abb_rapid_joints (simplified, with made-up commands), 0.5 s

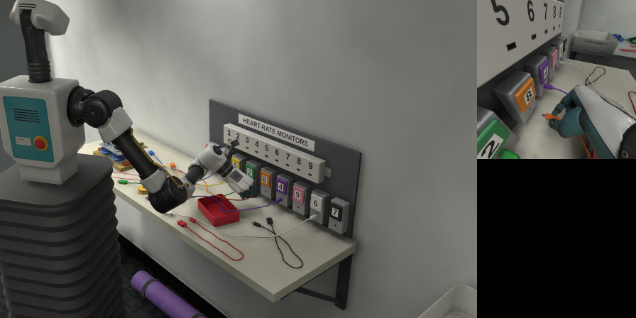R joints -4 36 92 -12 -88 138, 366 -582 917, 44 -29 -85, -56 -83 0, 0, tips 16 36 124, 16 56 126, 6 45 63, -10 43 55, -22 42 51. Torso joints 445. Base. Camera -1326 -928 1829, 89 21 -41, 24 -97 1
MoveAbsJ [-3.6,35.6,91.8,-12.0,-88.2,137.6], v10, fine, tool0;
g_MoveTo 0.0;
Set_thumb [15.7,36.3,124.4];
Set_index [16.0,56.2,125.6];
Set_middle [6.3,44.9,62.6];
Set_ring [-10.2,42.7,55.4];
Set_little [-22.2,41.8,50.6];
Set_torso [444.6];
Set_base [0.0,0.0,0.0];

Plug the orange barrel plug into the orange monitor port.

MoveAbsJ [-3.1,35.3,91.2,-12.3,-88.0,137.4], v10, fine, tool0;
Set_thumb [19.8,68.3,109.5];
Set_index [23.0,24.3,107.7];
Set_middle [6.3,45.0,62.6];
Set_ring [-10.5,42.2,56.1];
Set_little [-21.6,41.7,50.9];
Set_base [-0.1,-0.2,0.0];
